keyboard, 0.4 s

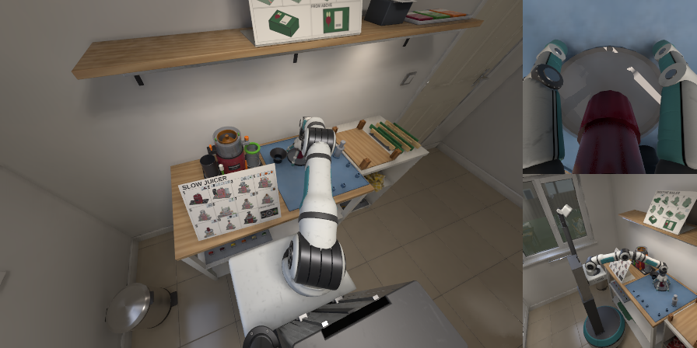R 250 833 801, 0 100 0, -94 0 -34, 158, tips 0 -91 147, 86 -28 147, 53 73 146, -53 72 147, -86 -28 146. Base. Head -20 52. Camera 857, 0 79 61, 100 0 0

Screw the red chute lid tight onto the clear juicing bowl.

> x8 thumb 0 8 0 index -8 2 1 middle -4 -5 0 ring 2 -2 0 little 8 3 0
